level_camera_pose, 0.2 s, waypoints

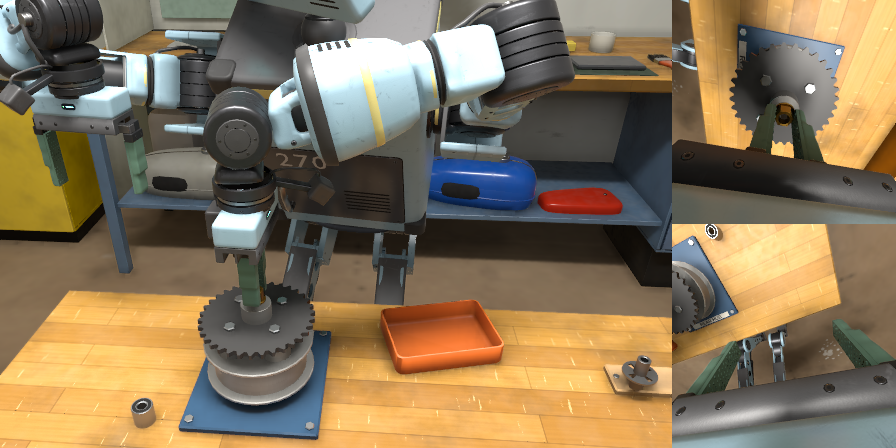R -317 320 685, 1 100 -1, -98 1 22, 110. L -101 412 565, 0 100 1, -13 1 -99, 21. Base. Camera 1344, 0 49 87, 100 0 0
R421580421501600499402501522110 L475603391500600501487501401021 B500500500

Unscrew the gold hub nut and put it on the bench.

L475603391500600501487501401033
